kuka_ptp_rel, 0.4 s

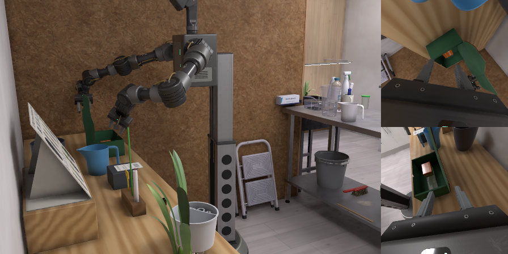R joints 77 19 -122 17 -36 82 31, 675 -259 207, -5 80 -60, 100 7 0, 50. L joints 48 55 -65 109 -45 -2 9, 495 194 190, 23 -69 -69, 79 -27 54, 51. Torso joints 934. Base. Camera 500 2040 624, -20 -95 -23, -98 21 -2

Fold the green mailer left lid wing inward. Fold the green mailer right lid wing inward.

R: PTP_REL {A1 0.09, A2 0.05, A3 0.13, A4 0.20, A5 -0.43, A6 -0.18, A7 -0.36}
L: PTP_REL {A1 0.42, A2 -1.23, A3 1.89, A4 -5.82, A5 1.04, A6 5.54, A7 12.90}
